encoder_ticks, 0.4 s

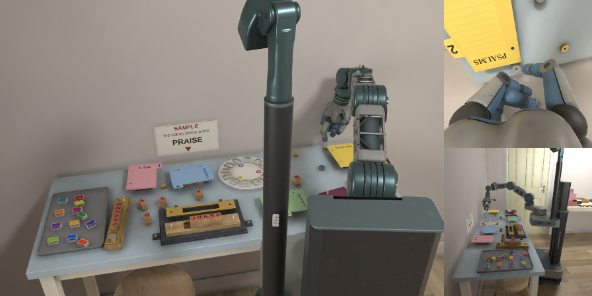R joints 34 -29 52 53 -24 66 -31, 741 -69 71, 13 16 -98, 65 73 20, 0, tips 0 23 128, 24 0 157, 0 -17 94, -24 0 157. Torso joints 504. Base. Camera -758 191 920, 85 9 -52, 8 -100 -4
2437,1719,2642,2654,1772,2798,1701,0,0,23,128,24,0,157,0,-17,94,-24,0,157,504,0,0,2048

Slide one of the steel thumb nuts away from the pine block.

2447,1702,2642,2663,1794,2785,1683,1,0,26,125,24,0,157,0,-19,94,-24,0,157,504,0,0,2048
